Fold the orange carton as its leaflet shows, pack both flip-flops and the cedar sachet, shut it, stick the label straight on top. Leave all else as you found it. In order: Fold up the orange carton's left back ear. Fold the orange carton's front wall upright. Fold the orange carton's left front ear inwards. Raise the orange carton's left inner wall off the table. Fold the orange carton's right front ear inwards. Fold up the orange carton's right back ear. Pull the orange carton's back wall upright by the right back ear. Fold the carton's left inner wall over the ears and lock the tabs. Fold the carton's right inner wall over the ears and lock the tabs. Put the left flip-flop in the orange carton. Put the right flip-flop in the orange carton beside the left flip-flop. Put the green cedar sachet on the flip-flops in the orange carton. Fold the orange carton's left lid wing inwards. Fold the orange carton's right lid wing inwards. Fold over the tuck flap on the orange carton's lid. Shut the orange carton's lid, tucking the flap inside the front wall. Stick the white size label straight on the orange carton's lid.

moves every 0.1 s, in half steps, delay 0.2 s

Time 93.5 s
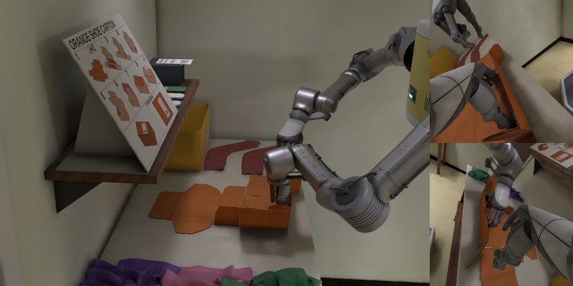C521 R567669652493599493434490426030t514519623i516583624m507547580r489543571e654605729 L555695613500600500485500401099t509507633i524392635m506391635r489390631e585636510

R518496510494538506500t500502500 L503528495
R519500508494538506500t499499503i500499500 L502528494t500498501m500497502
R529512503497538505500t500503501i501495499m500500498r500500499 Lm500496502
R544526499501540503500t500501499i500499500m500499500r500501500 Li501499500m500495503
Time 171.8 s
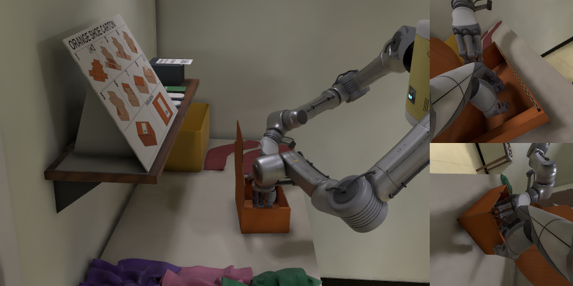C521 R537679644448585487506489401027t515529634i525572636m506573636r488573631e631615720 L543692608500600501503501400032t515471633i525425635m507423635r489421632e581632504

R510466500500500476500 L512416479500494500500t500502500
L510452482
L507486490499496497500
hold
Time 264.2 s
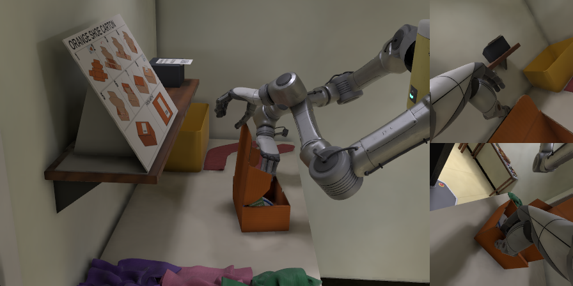C521 R546684647477596482521487403003t517540633i524560635m506559635r489558631e626620715 L515624633458588523577548457048t513482634i524418635m507418635r489417631e574625530

Rt503527488 L531504501495488489500
Rt503527488 L528506497495486489500t500501500
Rt503527488 L528510495495484487500e505500528
Rt503527488 L524516490493480481500t500500501
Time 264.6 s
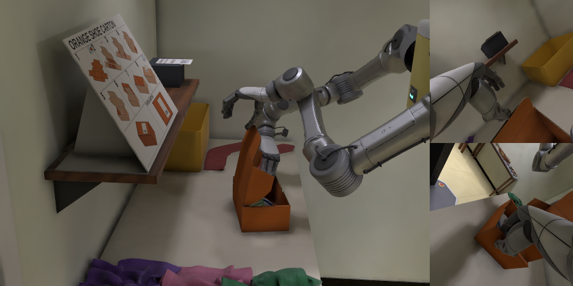C521 R546684647477596482521487403003t517540633i524560635m506559635r489558631e626620715 L521625634463591517583540462055t513486633i524416635m507415635r489415631e575626535

Rt503527488 L522522486491476474500
Rt503527488 L518528481490476472500e500490529
Rt503527488 L512530479491476470500e482474512
R501516498t503527488 L506532477492478468500t499507500e470464501
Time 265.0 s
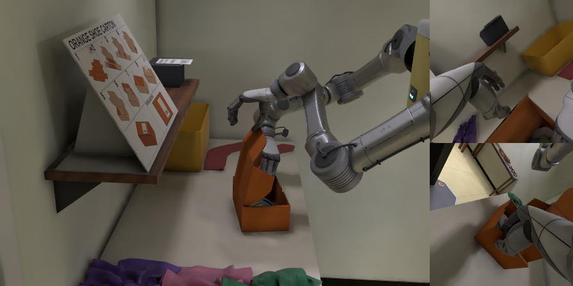C521 R546684648476595482521487403003t517540633i524560635m506559635r489558631e626621715 L527629631476597508593526473048t514480634i524416635m507415635r489415631e577626541

Rt503527488 L501532477494478467500t499508500e468462498
Rt503527488 L500532476495478468500t498510500e473466496
Rt503527488 L500534476497478469500e482474495
Rt503527488 L496540473497478472500t498510501e487482491
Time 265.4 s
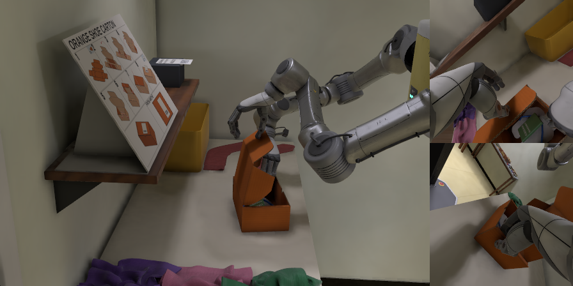C521 R546684647476595482521487403003t517540633i524560635m506559635r489558631e626621715 L528635627497600501599503488047t514479634i524416635m507415635r489415631e572620543

Rt503527488 L493544471500476476500t498509501e489488488
Rt503527488 L491544474500480476500e487486487
Rt503527488 L490542483502490472500e485480490
Rt503527488 L491536492501496469500t500501500e483474493
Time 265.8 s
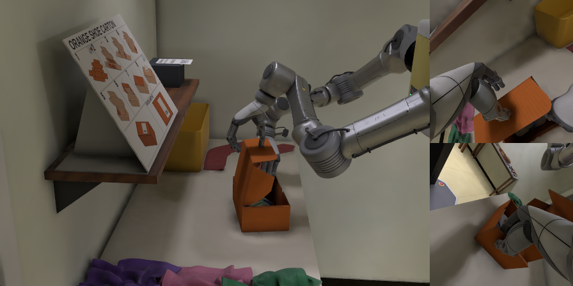C521 R546684647476595482521487403003t517540633i524560635m506559635r489558631e626621715 L528643622517599501598483505056t512488634i524416635m507415635r489415631e569616541

Rt503527488 L492532494504498469500t500498500e481472499
Rt503527488 L493524496503500478500t501496500e487478498
Rt503527488 Lt501495500
Rt503527488 Lt501493500
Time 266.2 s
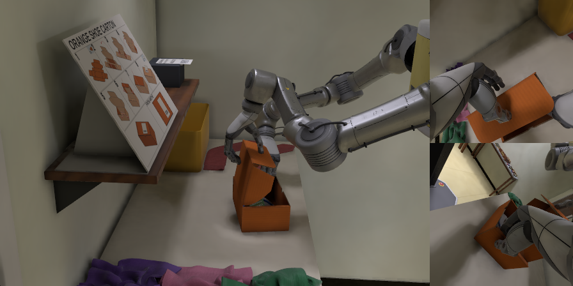C521 R546684647476596482521487403003t517540633i524560635m506559635r489558631e626621715 L527650621538592503592462508059t512490634i524416635m507415635r489415631e566611540

Rt503527488 Lt501492500
Rt503527488 Lt501492500
Rt503527488 Lt501492500
Rt503527488 Lt501492499
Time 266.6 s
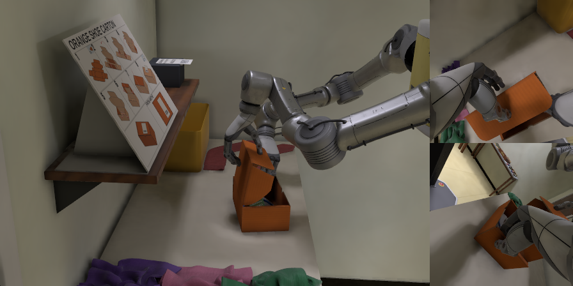C521 R546684647476596482521487403003t517540633i524560635m506559635r489558631e626620715 L528650621540591503591460507056t512487634i524416635m507415635r489415631e565610540

Rt503527488
Rt503527488 Lt501493499
Rt503527488 Lt501494500
Rt503527488
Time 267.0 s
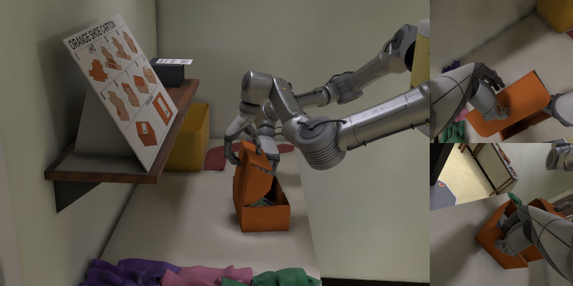C521 R546684647477596482521487403003t517540633i524560635m506559635r489558631e626620715 L527650621540591503591460507052t513483634i524416635m507415635r489415631e565610539

Rt502521492i499487495m500494497r500498499
R503514499t501507498i500495499m500498499r500499500 Lt501496500
R503510499t500499500i499500500m500501500r500501500
R503508499i499501500 Lt500497500
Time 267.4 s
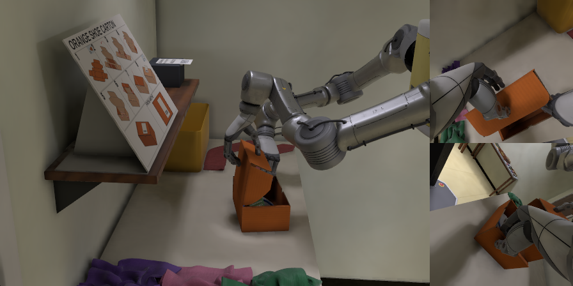C521 R546684647477596482521487403004t517540633i524560635m506559635r489558631e626620715 L527650621540592503591460507050t513482634i524416635m507415635r489415631e565610539

R502502497t500499500r500501500
R502496497i500501500m500501500r500501500
R504490498t500498500i500503500m500503500r500503500
R507482500t499494500i500507499m500509500r500509500 Lt500497500
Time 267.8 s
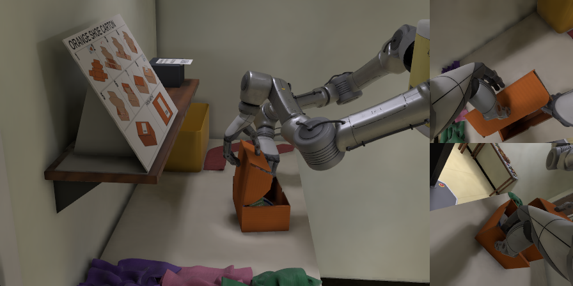C521 R546685647477596483521487403008t516537633i523562636m506561635r489560631e626621715 L527651621540591503591460507051t513482634i524416635m507415635r489415631e565610539

R512472501t499491500i501508499m500509500r500510500
R517462500t499494501i501506500
R527456499t500499500r500504500 Lt500498500
R548458501t500501500
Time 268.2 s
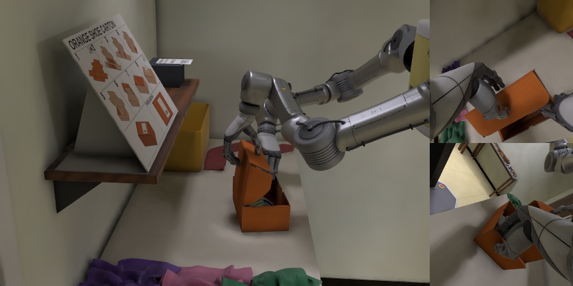C521 R547680648477596483520487403023t515530633i524569635m506569635r489569631e627619716 L527651621540592503591460507051t513482634i524416635m507415635r489415631e565610539

R563462507498504499500t500501500
R555468518493512496500
R538472530488520492500
R518476538486526493500 Lt500498500
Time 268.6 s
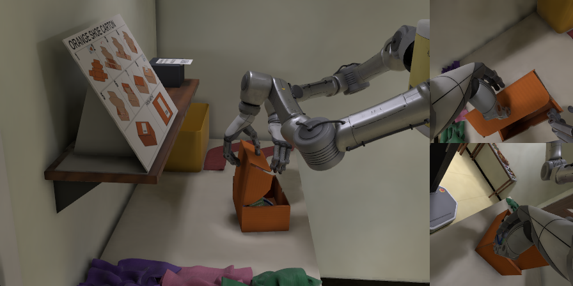C521 R557672649477596483518487403024t515530634i524571635m506571635r489571631e634613722 L527651621540591503591460507051t513482634i524416635m507415635r489415631e565610539

R507478543484530492500
R504478544482532490500
R504476544483532489500
R505476542483532489500
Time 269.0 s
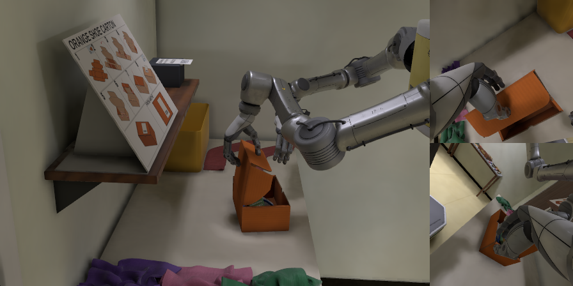C521 R561666658479595476495474404024t515530634i524571635m506571635r489571631e648606728 L527651621540591503591460507052t513483634i524416635m507415635r489415631e565610539

R504476544484532492500
R507476543484532492500e542478509
R507476543484532492500
R506478541485530490500
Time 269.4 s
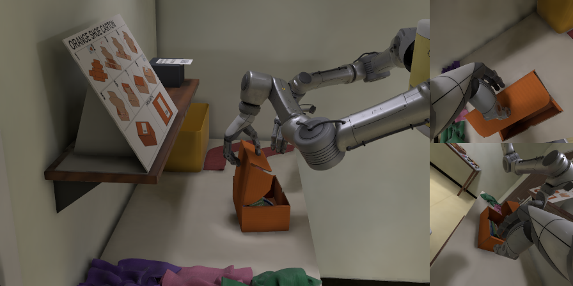C521 R561662666479593470474465410024t515530634i524571635m506571635r489571631e655603729 L527651621540591503591460507052t513483634i524416635m507415635r489415631e565610539

R505482535487526491500
R504488519492516494500
hold
hold
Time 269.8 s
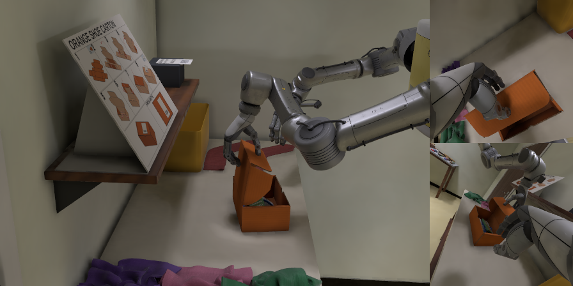C521 R562658675478591464454458422024t515530634i524571635m506571635r489571631e663599730 L527651621540592503591460507052t513483634i524416635m507415635r489415631e565610539

hold
R501498498
L503500499501500503500
L514502500498500513500e497498491
L526506501498500525500t501497499e492494480
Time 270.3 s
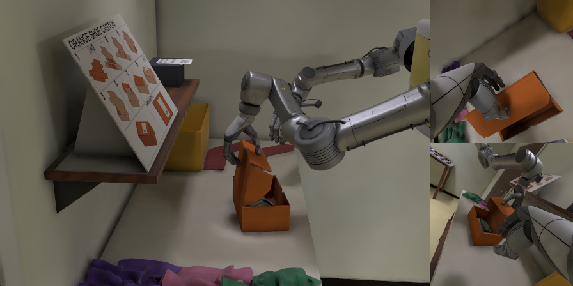C521 R562658675478591464453458422024t515530634i524571635m506571635r489571631e664599730 L527651621540592503591460507052t513483634i524416635m507415635r489415631e565610539

L533508501499500531500e490490476
L537510503498502532500e491486482
L538514501498502532500e491484489
L537518503498500532500e492484494
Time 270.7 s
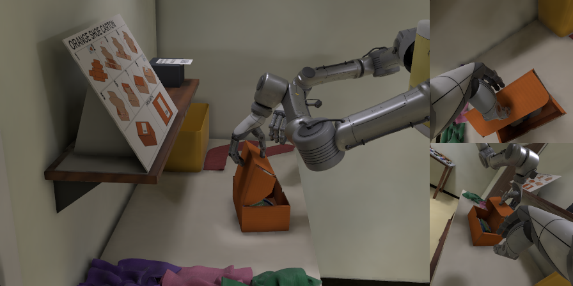C521 R562658675478591464453458422024t515530634i524571635m506571635r489571631e664599731 L531652621525597502597475508050t513482633i524416635m507415635r489415631e564609535

L535518502498500532500t500500501e499496502
L533520501498500532500e506510509
L533520501498500532500
L529520500498500528500
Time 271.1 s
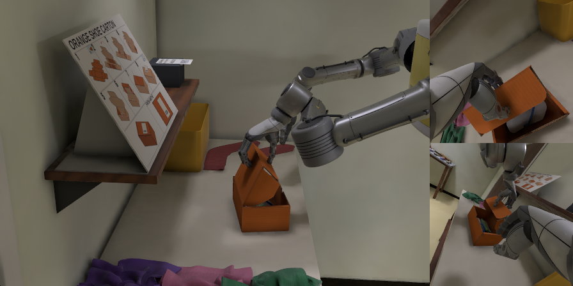C521 R562658675479591464453458422024t515530634i524571635m506571635r489571631e664599730 L538655622502600500600498508051t513482634i524415635m507415635r489415631e562606534

L519514501499502519500
L508506498t500500501
hold
Li501500500
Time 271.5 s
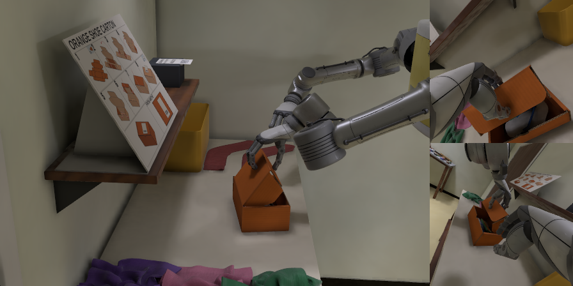C521 R562658675478591464453458422024t515530634i524571635m506571635r489571631e664599730 L542659622485599499599515507051t513482634i524415635m507415635r489415631e564609536

L503502499501500503500t500500499
L513512499500500514500
L524524500498502528500
L529530500496502534500i499500500
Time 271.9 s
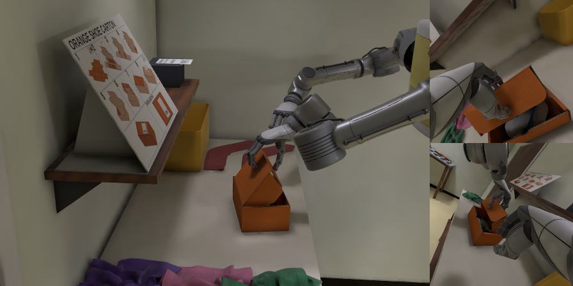C521 R562658675479591464453458422024t515530634i524571635m506571635r489571631e664599730 L542659622482598498598518508052t513483634i525415635m507415635r489415631e565610536

L529534500497502537500e517520528
L526538501498502535500e520520531
L523540501498502528500i500501500
L516530498500500507500m500501500
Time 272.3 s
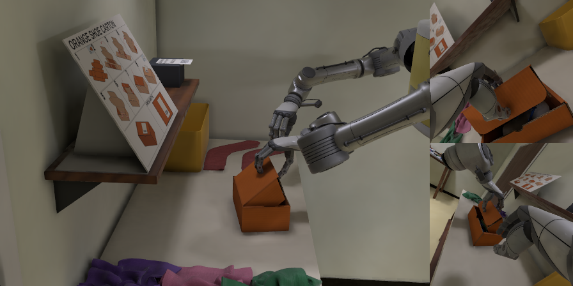C521 R562658675479591464453458422024t515530634i524571635m506571635r489571631e664599731 L546665622461592497592539506053t513484634i525415635m507415635r489415631e567614540

L508522498501500484500
L501516498503500471500t500495500m500501500r500502500
L499512497503502463500t500492500i500504500m500502500r500505500e492496480
L498510499504502462500t500493500e490494479
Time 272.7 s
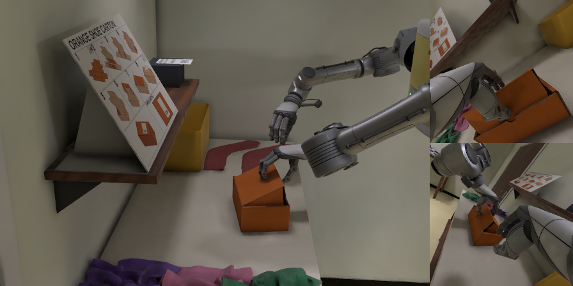C521 R562658675478591464453458422024t515530634i524571635m506571635r489571631e664599730 L549670622461592497592539506053t513484634i525415635m507415635r489415631e571617542

L498510499504500462500t500494499e493496481
L498510499503500463500t500495499i500503500m500503500e497500483
L498510499503500463500t500496499i500502500r500502500e496498485
L497512498503500463500t500498500m500502500
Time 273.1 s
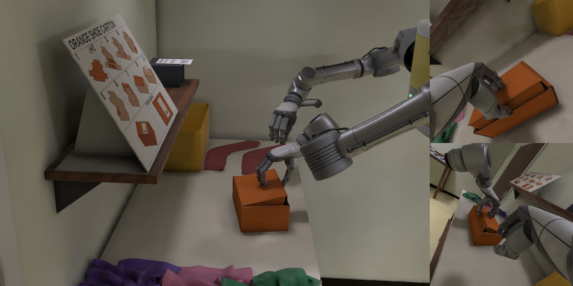C521 R562658675478591464453458422024t515530634i524571635m506571635r489571631e664599730 L549673622486599499599514507048t513480634i525417635m506415635r489420631e569617537

L497510498504500466500i500502500r500502500
L501504498503500481500t499504500i500499500m500498500r500494500
Lt499505500i500497500r500493500
L504498498501502498500i500496500
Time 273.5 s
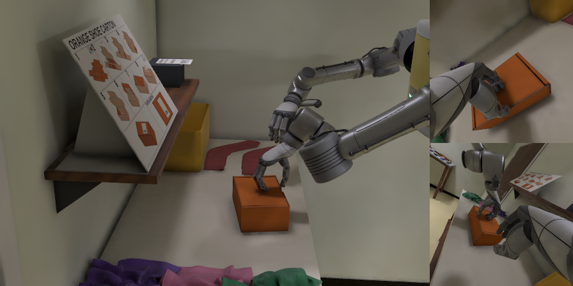C521 R562658675479591464453458422024t515530634i524571635m506571635r489571631e664599730 L549676622511599501599489507045t514479634i525418635m506417635r489421631e568617534

hold
L501498498500500500500
hold
L501488498
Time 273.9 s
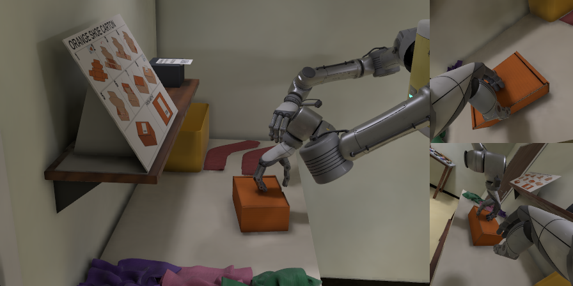C521 R562658675478591464453458422024t515530634i524571635m506571635r489571631e664599730 L550675622512599501599488506051t513483634i525415635m506416635r489415631e568617534

L501478498
L501468496499502502500i501500500
L500466493501504503500i500501500
L500468486501510506500
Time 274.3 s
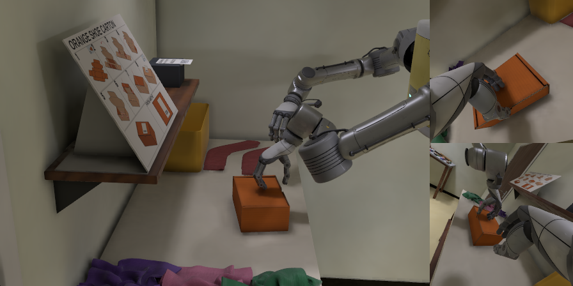C521 R562658675479591464453458422024t515530634i524571635m506571635r489571631e664599730 L550673622512599501599488506052t513483634i525414635m506416635r489415631e568616534

L499474480503518509500e484478467
L497476472503526514500
L495480465503530517500
L497482462505532518500
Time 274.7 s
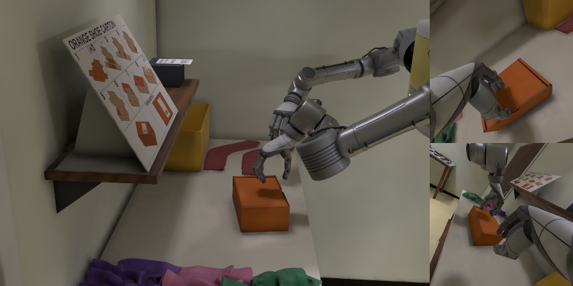C521 R562658675479591464453458422024t515530634i524571635m506571635r489571631e664599730 L549667620506600501600494497052t513483634i525415635m506416635r489415631e565613530

L497482462505532518500
L496480463505532518500e492474434
L496482463505532518500e493470435
L494482462505532518500e498472431
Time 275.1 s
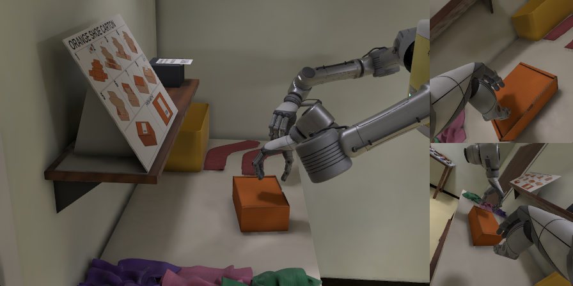C521 R562658675478591464453458422024t515530634i524571635m506571635r489571631e664599730 L547663612494600504596507474052t513483634i525415635m506416635r489415631e563609517

L494484462506532516500e501474431
L492488466507534514500
L487494469507534512500
L482498476507534507500
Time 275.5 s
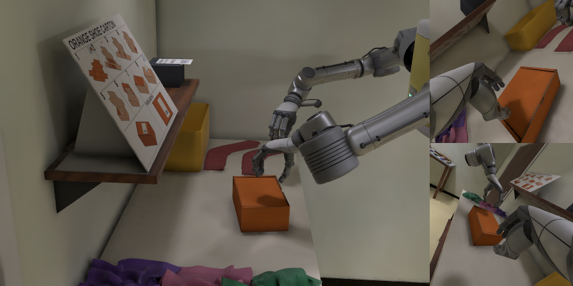C521 R562658675479591464453458422024t515530634i524571635m506571635r489571631e664599730 L544659605482598512584522450052t513483634i525415635m506416635r489415631e562601499

L479502478508536506500
L479504478508536506500e514480447
L477504477510536507500e515480450
L477504477510536507500e517490456
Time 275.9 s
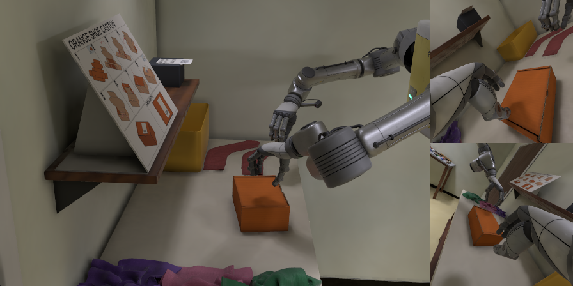C521 R562658675478591464453458422024t515530634i524571635m506571635r489571631e664599730 L541659601480596520569528434052t513483634i525415635m506416635r489415631e564598489

L477504477509536504500
L476504479509536504500
L475502480508536506500
L477502480508532506500
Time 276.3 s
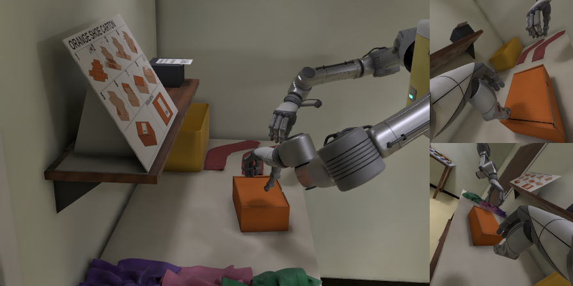C521 R562658675478591464453458422024t515530634i524571635m506571635r489571631e664599730 L536660597483594530549535420052t513483634i525415635m506416635r489415631e567595480

L482502483507528504500
L491502489504516501500
hold
hold
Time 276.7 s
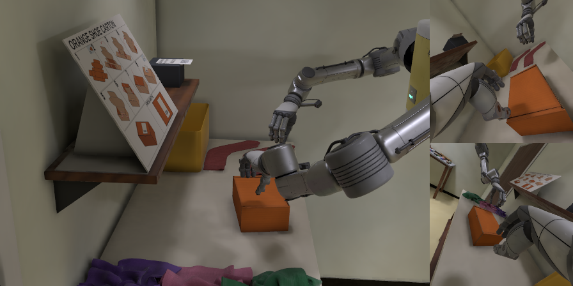C521 R562658675479591464453458422024t515530634i524571635m506571635r489571631e664599730 L532661594487592538528540413052t513483634i525415635m506416635r489415631e570597475

hold
Rt500499500i501502500m500501500
Rt498491502i501512502m500507501r500495498
Rt496477503i501525503m501521503r500481484
Rt495470501i501535500m500528502r500470461
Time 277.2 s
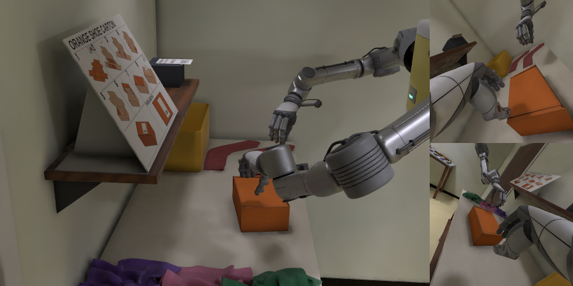C521 R562658675479591464453458422026t515530634i525572636m506571635r489571631e664599730 L531661594488591539528540413052t513483634i525415635m506416635r489415631e570597475

Rt495470497i500526498m500529500r500478449
Rt497481496i500516496m500523497r500494461
Rr501501483
Rr501500494
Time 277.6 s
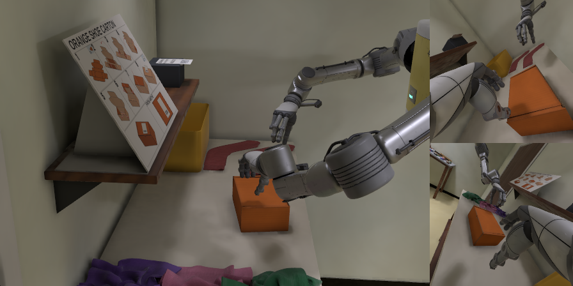C521 R562658675479591464453458422098t509494634i526609636m507606637r488542579e664599730 L531661594488591539528540413052t513483634i525415635m506416635r489415631e570597475

Rr501500496
R499490494498502506500t501505500i500501499m500496500
R495476489493506514500t501509501i500498499m500492500
R490460486487510523500t502511500i500495499m500489500
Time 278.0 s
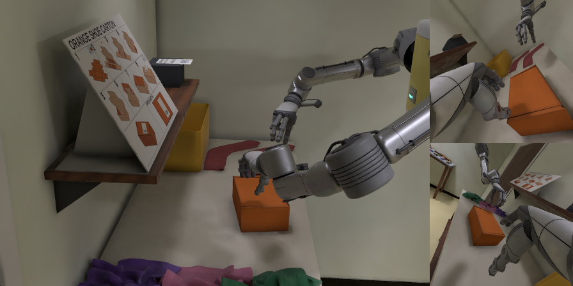C521 R562657675477590464453457422102t509491633i525607636m507612635r490543571e665599730 L531661594488591539528540413052t513483634i525415635m506416635r489415631e570597475

R487450484485512529500t502511500i500494498m500489500
R483448482485514533500t502510500i500493499m500489500e534546475
R483448479482516534500t502510500i500492500m500489500
R483446479482516534500t502511500i500490500m500489500
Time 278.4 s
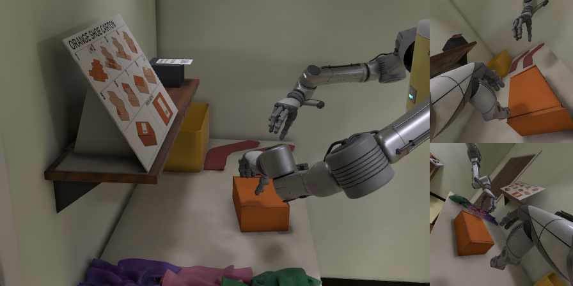C521 R559649672461582459456444430080t511504634i525601635m507600635r490543571e670604728 L532661594488591539528540413052t513483634i525415635m506416635r489415631e570597475

R483446479482516534500t502511500i500489500m500489500
R480448479484514535500t502511500i500489500m500489500
R480448479484514535500t502509500i500490500m500489500
R481448478483514532500t501508500i500489500m500489500
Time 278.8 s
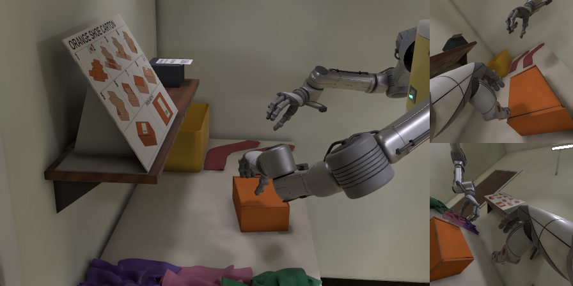C521 R554638668438565456464427442054t513517634i525588635m507586635r490543571e677616720 L531661594488591539528540413052t513483634i525415635m506416635r489415631e570597475

R481448478483516532500t501508500i500489500m500494500e496574435
R479448481482516534500t501507500i500490500m500495500e488574429
R476450482482516534500t500502500i500496500m500496500e481576422
R471450490483518529500t500502500i500497500m500497500e469572421
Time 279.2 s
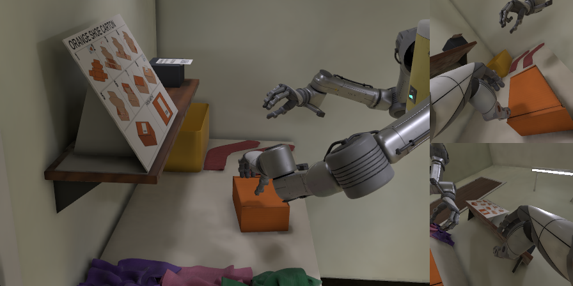C521 R547625664419540458480412456029t515528634i525573635m507574635r490543571e678635704 L531661594488591539528540413052t513483634i525415635m506416635r489415631e570597475

R462452499480520525500t500501500e461564423
R456452509477522523500t500508499i500495499m500497499r500500498e451556426
R451452512477524523500t500501500i501500500m500499500r499500500e444552426
R448452516477526520500t500502500i500499500m500498500
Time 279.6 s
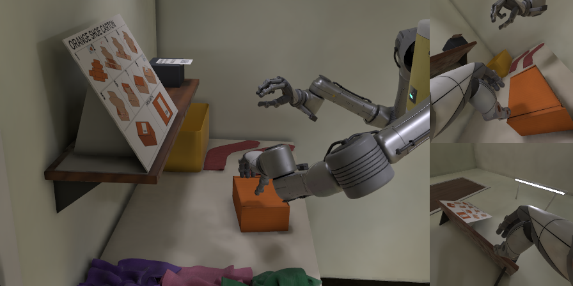C521 R539614664408518466492405471023t515531634i525570635m507570635r490543571e671649688 L531661594488591539528540413052t513483634i525415635m506416635r489415631e570597475

R448452516477526520500t499497501i500502501m500501501r500500501
R448452516477526520500i500501500
R448452516477526520500
R444452515479526517500m500501500
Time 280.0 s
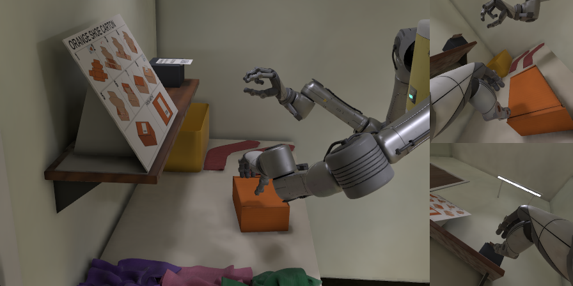C521 R529605668402501480502401486022t515531634i526570636m507569635r489543571e661656677 L531661594488591539528540413052t513483634i525415635m506416635r489415631e570597475

R437454511482524512500e411508432
R428456502487522505500e416494477
R416458496492520494500e422478541
R414460492497516486500e429460594
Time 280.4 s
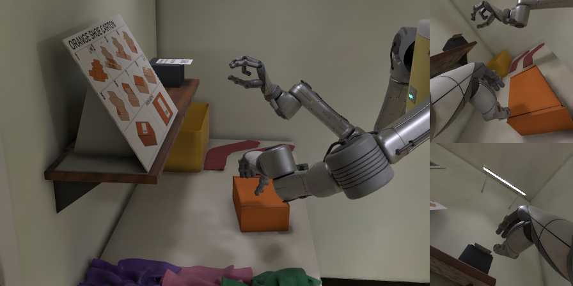C521 R516595672401489497511401499024t515530634i526570635m507571636r489543571e643660659 L531661594488591539528540413052t513483634i525415635m506416635r489415631e570597475

R420466489500512483500e434444619
R443478491503508485500
R476490496
hold
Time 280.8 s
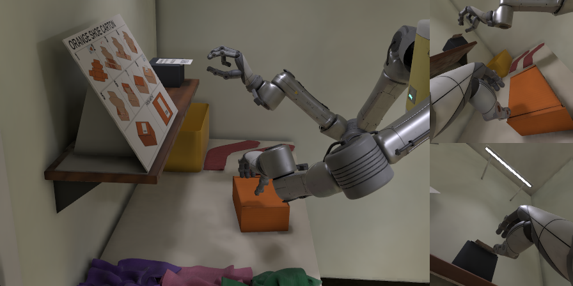C521 R497588670400498508502400500024t515530634i526570635m507571636r489543571e626651678 L531661594488591539528540413052t513483634i525415635m506416635r489415631e570597475

R504496498
R503498499500500500500
hold
hold
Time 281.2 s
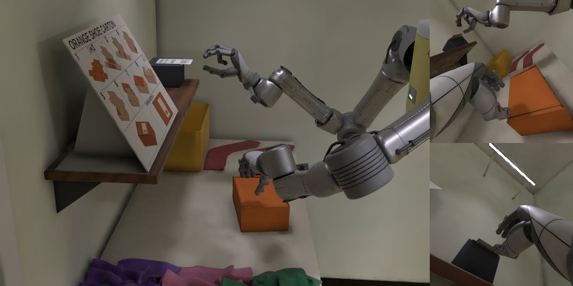C521 R496587670400499509500400500024t515530634i526570635m507571636r489543571e626649680 L532661594488591539528540413052t513483634i525415635m506416635r489415631e570597475

R486498500
R468496500
R456496501
R456498501
